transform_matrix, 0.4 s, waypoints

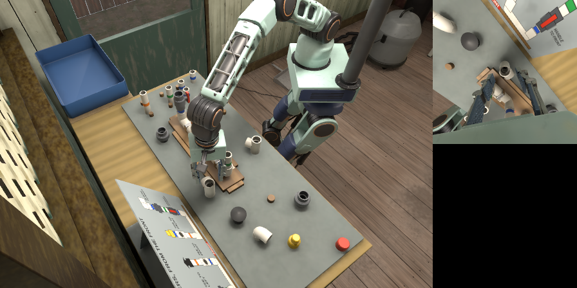R 409 503 122, 0 0 -100, 99 16 0, 58. Base. Camera 362 1001 926, 3 -61 -79, -100 -3 -1
matrix: -0.156 0.988 0.002 0.409 0.988 0.156 0.001 0.503 0.001 0.003 -1.000 0.122; gripper: 0.058
base: 0.000 0.000 0.000

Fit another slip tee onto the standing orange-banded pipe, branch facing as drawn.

matrix: -0.149 0.989 -0.003 0.409 0.989 0.149 0.005 0.504 0.005 -0.002 -1.000 0.091
